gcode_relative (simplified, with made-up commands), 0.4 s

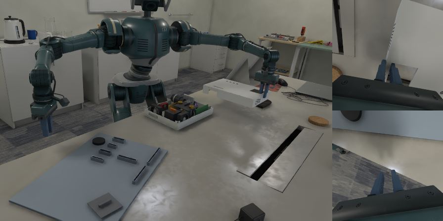R 456 -582 72, 0 1 -100, 88 -48 0, 21. L 506 477 125, 0 1 -100, -93 -35 -1, 12. Base. Camera 1443 -639 578, -80 45 -40, 46 88 7

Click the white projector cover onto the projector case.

T2 G91 G1 X70.3 Y-52.1 Z11.5 A-0.6 B-0.2 C-20.2 S0.0
